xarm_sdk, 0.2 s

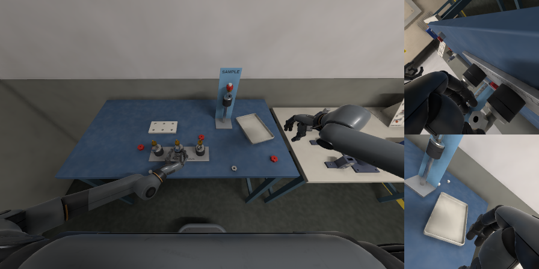R 501 -400 223, 0 1 -100, 100 0 0, 43, tips 16 17 123, 26 77 124, 6 76 124, -13 40 67. L 485 131 91, 100 0 1, -1 98 21, 36, tips 17 -21 123, 26 -73 124, 6 -73 124, -13 -40 66. Base. Head 0 52. Camera 125 0 697, 62 0 -79, 0 -100 0
right.set_servo_cartesian([500.6, -400.4, 223.1, -179.9, -0.3, 89.8])
right.set_gripper_position(378)
right.move_thumb(16.5, 17.3, 123.4)
right.move_index(26.3, 76.6, 124.3)
right.move_middle(5.6, 76.2, 124.4)
right.move_ring(-13.1, 40.1, 66.7)
left.set_servo_cartesian([484.7, 131.0, 90.6, 87.9, 77.6, 88.2])
left.set_gripper_position(316)
left.move_thumb(16.7, -20.9, 123.3)
left.move_index(25.9, -73.1, 124.3)
left.move_middle(5.6, -73.0, 124.3)
left.move_ring(-13.1, -40.4, 66.4)
base.move(0.0, 0.0, 0.0)
head.move(0.0, 51.9)

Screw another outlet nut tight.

right.set_servo_cartesian([500.9, -400.5, 222.8, -179.9, -0.3, 89.8])
right.set_gripper_position(379)
right.move_thumb(16.8, 16.7, 123.6)
right.move_index(26.2, 76.6, 124.2)
right.move_ring(-13.2, 40.1, 66.2)
left.set_servo_cartesian([488.7, 130.3, 89.7, -88.7, 80.5, -88.1])
left.set_gripper_position(315)
left.move_thumb(16.3, -21.0, 123.3)
left.move_index(26.0, -73.8, 124.7)
left.move_middle(5.6, -73.3, 124.4)
left.move_ring(-13.3, -40.4, 66.5)
base.move(0.0, 0.1, 0.0)
